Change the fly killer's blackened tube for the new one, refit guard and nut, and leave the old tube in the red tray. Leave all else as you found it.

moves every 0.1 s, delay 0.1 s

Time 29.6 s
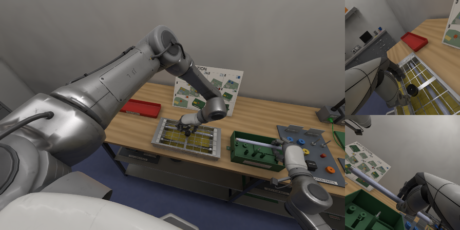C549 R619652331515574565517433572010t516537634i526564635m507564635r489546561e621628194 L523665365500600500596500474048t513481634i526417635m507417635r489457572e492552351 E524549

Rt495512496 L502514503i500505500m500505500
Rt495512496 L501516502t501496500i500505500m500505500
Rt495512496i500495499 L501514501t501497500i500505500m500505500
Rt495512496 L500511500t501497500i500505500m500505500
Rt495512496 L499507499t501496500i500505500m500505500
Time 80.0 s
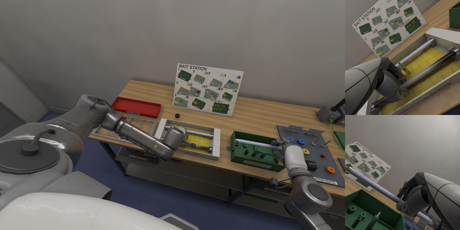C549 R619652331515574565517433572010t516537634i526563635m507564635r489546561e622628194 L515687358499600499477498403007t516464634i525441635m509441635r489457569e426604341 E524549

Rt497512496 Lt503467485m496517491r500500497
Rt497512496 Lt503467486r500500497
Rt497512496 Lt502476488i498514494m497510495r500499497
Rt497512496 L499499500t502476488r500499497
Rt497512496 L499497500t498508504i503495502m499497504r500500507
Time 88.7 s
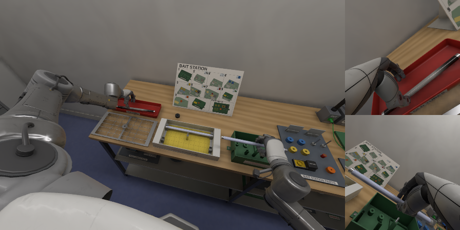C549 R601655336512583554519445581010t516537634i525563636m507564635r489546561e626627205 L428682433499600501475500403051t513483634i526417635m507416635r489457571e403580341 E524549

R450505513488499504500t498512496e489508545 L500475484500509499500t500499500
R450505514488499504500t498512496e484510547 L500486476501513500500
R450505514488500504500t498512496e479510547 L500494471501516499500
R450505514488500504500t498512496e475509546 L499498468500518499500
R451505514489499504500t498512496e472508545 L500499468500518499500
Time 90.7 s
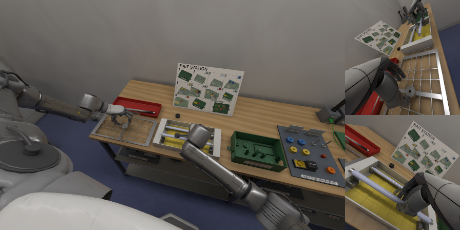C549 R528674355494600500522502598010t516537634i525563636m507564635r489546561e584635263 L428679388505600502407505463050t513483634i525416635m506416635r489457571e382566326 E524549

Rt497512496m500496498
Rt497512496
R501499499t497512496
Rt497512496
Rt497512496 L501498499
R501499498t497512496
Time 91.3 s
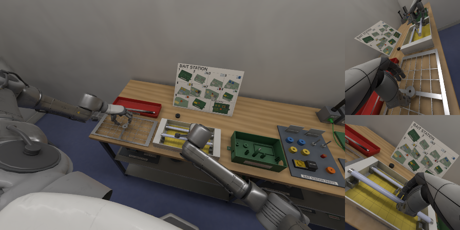C549 R528674355494600500522502598010t516537634i525564636m507564635r489546561e584635263 L428679389505600502407505463050t513483634i525416635m506416635r489457571e382566326 E524549

Rt497512496
Rt497512496
R501502498t497513496m499495498
R503509495500501500500t497513496
R504513494t497513495
R503513495500501501500t497513495e501502496
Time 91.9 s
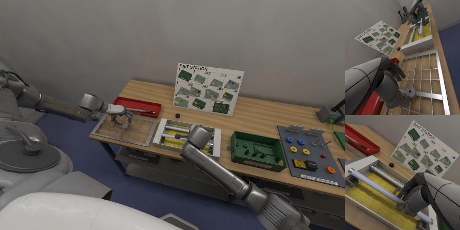C549 R529676354494600500523502597010t516537634i525564636m506564635r489546561e584636262 L428679389505600502407505463050t513483634i525416635m506416635r489457571e382566326 E524549

R502512497t496513496e500501499
R501511498t496513496i499493497e498501499
R500509499t496512496e497501500 L500499499
R500508499t496513496e497500500
R501506498t496513496e498500500
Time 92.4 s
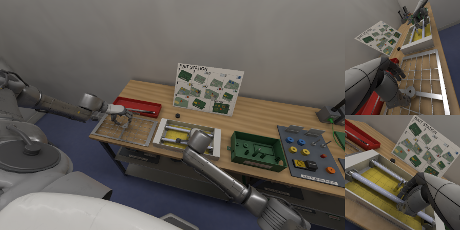C549 R529683353493600500523502597010t516537634i525564635m506564635r489546561e584637260 L428679389505600502407505463050t513483634i525416635m506416635r489457571e382566326 E524549

Rt496513496
Rt496513496
Rt496513496
Rt496513496
Rt497523491i498489496m500490496
R501500499t500535483i497482493m499483492r500500501
R501501499t501538481i497481492m499482491
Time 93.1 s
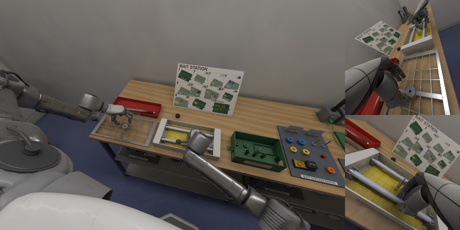C549 R529685353493600500523502597010t516538634i525564635m506564635r489546561e584638259 L428679389505600502407505463050t513483634i525416635m506416635r489457571e382566326 E524549

R501503499t501537481i497480491m499482491r499500500
R501505499t500537481
R501507498t500537481i495481492
R500508498t500537481i494482492r500501499
Rt500537481
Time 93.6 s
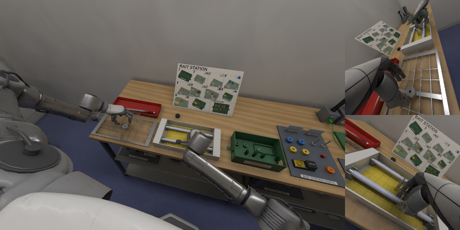C549 R529685354493600500524501597008t517539633i528563635m506563635r488546561e583638260 L428679389505600502407505463050t513483634i525416635m506416635r489457571e382566327 E524549

R501509498t505538481i496481492m499481490
Rt505538481
R502507498t505538481
R502505498t505538480
R502502498t505538480
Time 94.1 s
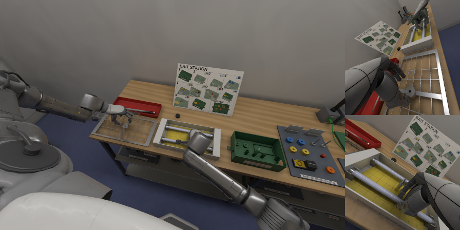C549 R529685354493600500522501597008t517538633i524563635m501563635r489547560e584638260 L428679389505600502407505463050t513483634i525416635m506416635r489457571e383566327 E524549

R502500498t505538480
R502499498t505538480
R502498498t505538480
Rt505538480
Rt505538480
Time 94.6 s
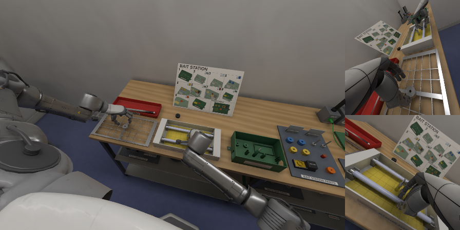C549 R529684353493600500522502597008t517539633i523563635m500563635r489547560e584638259 L428679389505600502407505463050t513483634i525416635m506416635r489457571e382566326 E524549

Rt505538480
Rt505538480
Rt505538480
R501499499500500500500t505538480
Rt505538481
Rt505538480
Rt505538480
R500499499500500500500t505538480
Rt505538480
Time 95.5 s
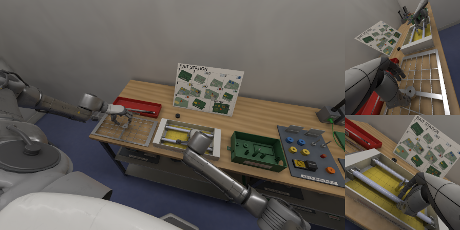C549 R529685353492600500521502598008t517539633i523563635m500563635r489547560e584638259 L428679389505600502407505463050t513483634i525416635m506416635r489457571e382566326 E524549

Rt504538480
Rt504538480
R501499499t503528488i499486495m505486493 L500500499t500498500i500502500m500502500
R502499498500502499500t501509498i500496499m502496499 L500507498t501495500i500504500m500505500
R502499498500503499500t500499500i500501500m499500500 L500514498i500504500
R502499498m497500500 L500518498t501496500i500505500m500505500
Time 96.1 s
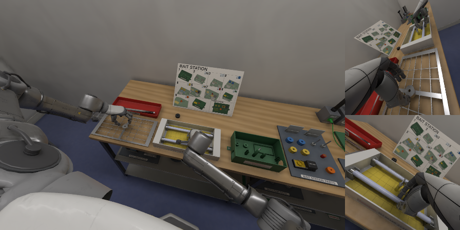C549 R529684353493600500522502598009t516538634i524564636m502564636r489547560e584638260 L428681389505600501407505463045t514480634i525419635m506419635r489457571e382567327 E524549

R502496498i499501499m498500499 L500517499501500500500t501497500i500504500m500505500
R502483498t500500499m499500499 L501513499t500497500i500504500m500505500
R501468498t499496500i500503500m501503499r500499502 L501509498t500497500i500504500m500505500
R501458499t499493500i501506500m502507500r500498505 L501505498t500497500i500504500m500505500
R504456498502500499500t499494501i502505501m503506501r501497507e507491512 Lt500502500i500504500m500505500
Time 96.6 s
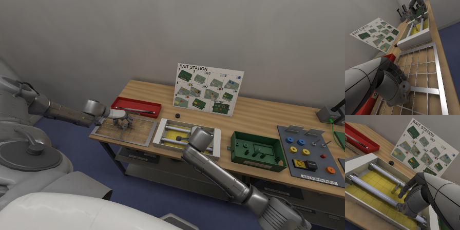C549 R529675353493600500523502597015t516535633i523566635m500566635r489546561e584637260 L428689389505600502407505463034t514476634i525425635m506427635r489457571e384574327 E524549

R515458496505500498500m504503501r501498507e517492505 Li500504500m500504500
R528464493508499497500m503501500r500499505 Li500504500m500505500
R542473490512498496500i501501500m503500500r500500504 Li500504500m500499500
R550481487515497495500m503501500 Li500504500
R554486486517497495500r500500502e546496460 L500498498t500499500i500505500
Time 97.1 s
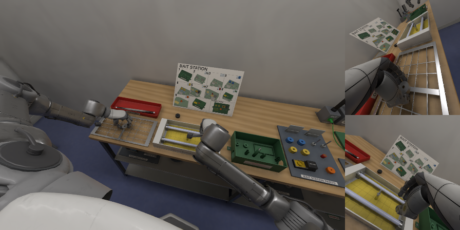C549 R543657351498599515521486597024t515530634i526571636m505571635r489544570e596634258 L428690389505600502407505463031t514479634i525430635m507432635r489457571e384575327 E524549

R554487486517498495500e545493457 Li500505500
R554487486517498496500 Li500506500
R555487487517497496500 L500499499i500506499
R555488487518497496500e531490449 L500494499t501493500i499504499m500501500
R555488487518498496500e525490448 L500487499t502483497i499507497m500506498r500499498
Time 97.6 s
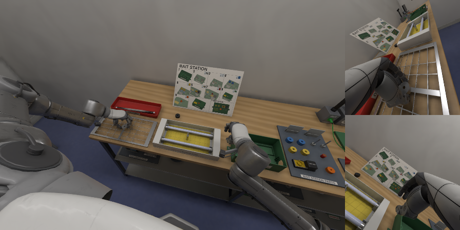C549 R572649346504589544514455588025t515530634i526571636m507571636r489544571e618631234 L427689389505600502407505463031t514479634i526434636m507430635r489457571e384575327 E524549

R555488486518498496500e516492449 L501479499t503473494i498511496m500510496r500500497
R552489486517497496500 L501472499t502473493i498514495m500510496r500500497
R543492488514497497500 L500466498t501484495i498509497m500508497r500500497
R531495492510498498500 L501461498t499492498i499506499m500506499r500500497
R516498496 L502469499t498512505i501495503m500495504r500500504
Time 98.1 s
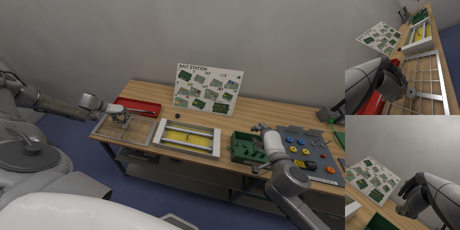C549 R597642341507573568507432573025t515530634i526571636m507571636r489544571e625628209 L427675389504600503407505463000t518455629i524444633m507442631r489456567e381565326 E524549

R505500498502500500500 L502486499t498509505i502498503m500496505
Lt499505504i501500502m500498504
Lt500497501i500504500m500503501
Lt501494500m500505500
Lt500498500i500497500m500499500
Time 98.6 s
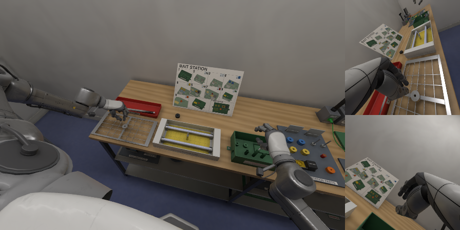C549 R600642341507571570507430571025t515530634i526571636m507571636r489544571e623629205 L428670389505600502407505463002t517461634i525444635m507441635r489457571e380559325 E524549

L501500498t499504500i500491500m500494500
L500502499t499508500i501486501m500490500
L500505499t498511500i500487500m500489500
L500507499t498511500i500488500m500488500
L500508499t498511500i500489500m500488500
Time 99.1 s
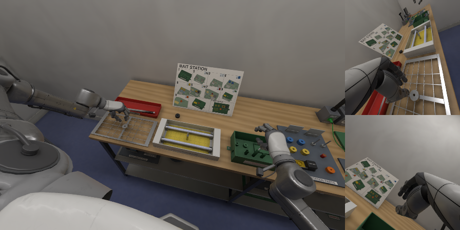C549 R600642341507571570507429571025t515530634i526571636m507571636r489544571e623629205 L428672389505600502407505463020t516468634i526431636m507431635r489456571e380560325 E524549

L500508499t498511500i500489500m500488500
L500509499i500492500
L499510499
L499509499
L500509499
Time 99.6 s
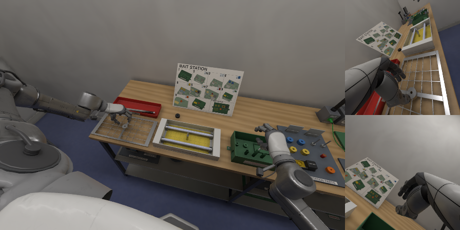C549 R600642341507571570507429571025t515530634i526571636m507571636r489544571e623629205 L427677389505600502407505463046t514480634i526418636m507418635r489456571e381565326 E524549

L500508499
L500507498
L500505499
L500504499500501500500
L500503499
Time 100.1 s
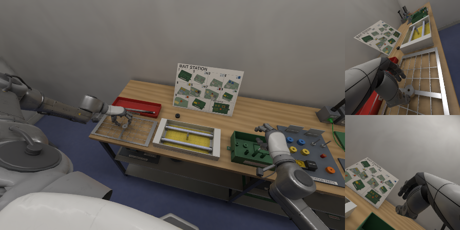C549 R600642341507571570507429571025t515530634i526571636m507571636r489544571e623629205 L427682389505600502407505463046t513480634i526418636m507417635r489456571e382569327 E524549

L500502499
hold
hold
L501504498t500498500i500501500m500501500
L501509498i500502500m500502500
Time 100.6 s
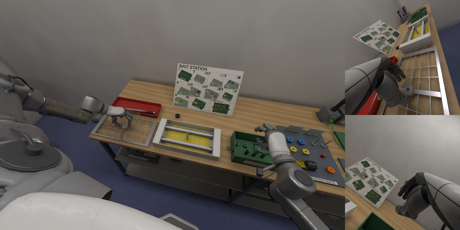C549 R600642341507571570507429571025t515530634i526571636m507571636r489544571e623629205 L427683389505600502407505464046t513480634i526418636m507417635r489456571e382570327 E524549

L501511499
L501510499
L501508499
L501506498
L500503499
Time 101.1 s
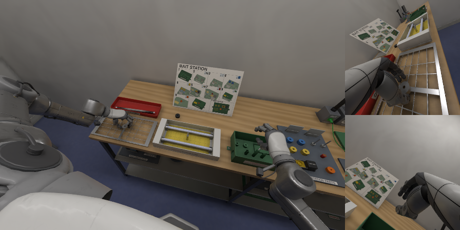C549 R600642341507571570507429571025t515530634i526571636m507571636r489544571e623629205 L428689389505600502407506464043t514478634i526420636m507420635r489456571e384575327 E524549

hold
hold
Lm500500501
L500501499500499501500t500498500i500502500
Lt501495500i500505500m500503501
Lt500499500i500505500m500503501
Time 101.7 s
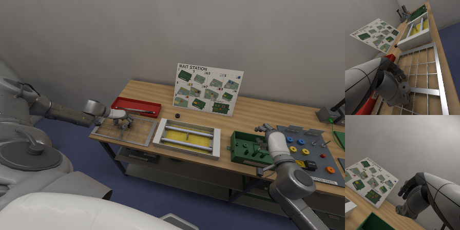C549 R600642341507571570507429571025t515530634i526571636m507571636r489544571e623629205 L428689390505600503407506464042t514478635i526421636m507420634r489456571e384575327 E524549

Li500505500m500504501
Li500505500
L499502498i500505500m500505500
Li500505500
L498502498i500505500m500505500
Li500505500
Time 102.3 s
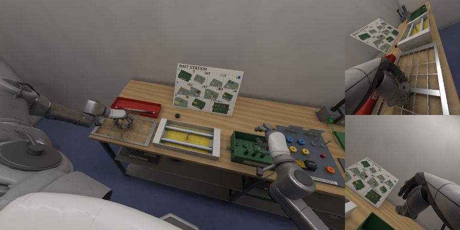C549 R600642341507571570507429571025t515530634i526571636m507571636r489544571e623629205 L428689390505600503407506464037t514479635i526430636m507423635r489456571e384575327 E524549

Li500506500m500504501
Li500506500m500504501
Li500501500m500504501
Li500500499m500504500
Lm500505500
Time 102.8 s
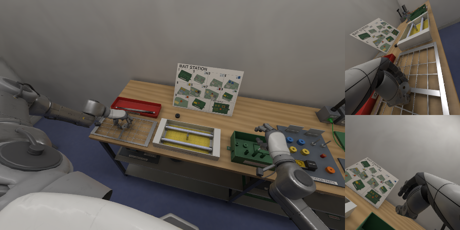C549 R600642341507571570507429571025t515530634i526571636m507571636r489544571e623629205 L427689389505600502407506463031t514480635i526434636m507429635r489456571e384575327 E524549

Lm500505500
Lm500505500
Lt501492498i499502499m499502499
Lt502480496i499507498m499506497r500500497
Lt503470492i498512496m499510495
Lt503471493m499511495r500500497
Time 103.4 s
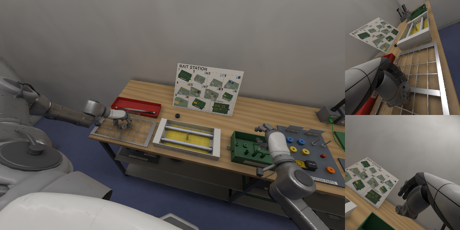C549 R600642341507571570507429571025t515530634i526571636m507571636r489544571e623629205 L427690389505600502407505463028t514478634i525434635m507434635r489456571e384576327 E524549

Lt502477495i498511497m500509496r500500497
Lt502475493i498513496m499511495r500500497
Lt502472492i498514495m499512495r500500497
Lt502474493m499511495r500500497
Lt501478494i498511496m500509496r500499497
